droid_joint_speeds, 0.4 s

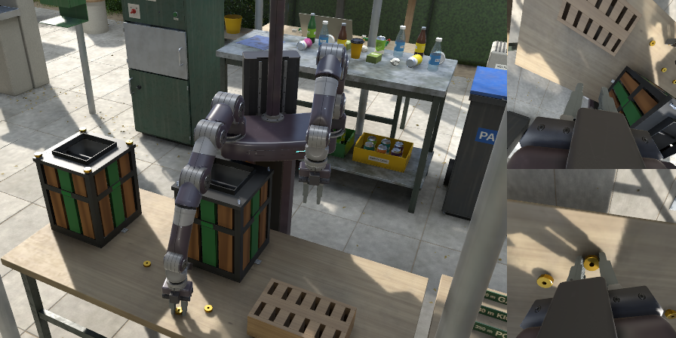R joints 28 103 15 32 0 30 -12, 451 -402 13, 0 0 -100, -28 -96 0, 29. L joints -22 9 43 86 0 42 7, 415 46 424, 1 0 -100, -25 -97 0, 32. Torso joints 774. Base. Camera 1691 -348 1323, -85 13 -51, 14 99 2

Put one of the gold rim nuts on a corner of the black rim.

[0.01, -0.69, 0.36, 0.50, 0.03, -0.16, -0.33, 1.00, 0.00, 0.00, 0.00, 0.00, 0.00, 0.00, 0.00, 0.66, 0.000, 0.000, 0.000, 0.000]
